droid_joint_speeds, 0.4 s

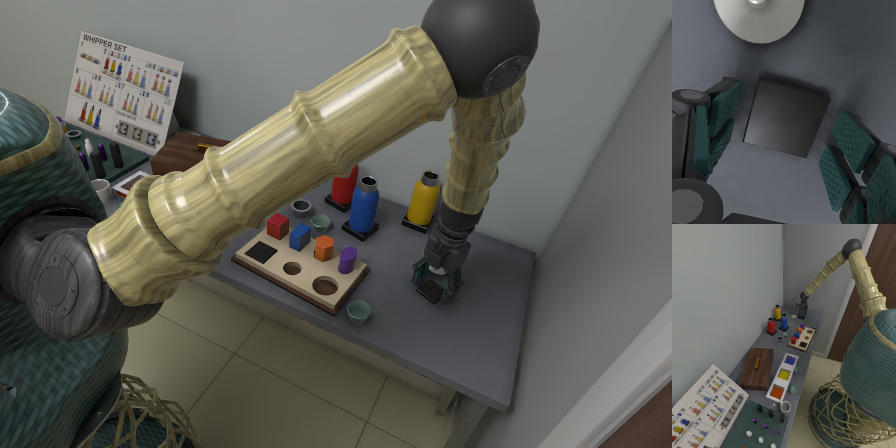R joints 145 37 -13 107 -40 -32 19, 627 -560 28, 1 0 -100, -30 -95 0, 72. Torso joints 635. Base. Camera -137 -627 765, 71 32 -63, 48 -87 10

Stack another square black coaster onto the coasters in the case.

[-0.05, 0.00, 0.01, -0.01, 0.00, 0.03, 0.00, 0.36, 0.000, 0.000, 0.000, 0.000]
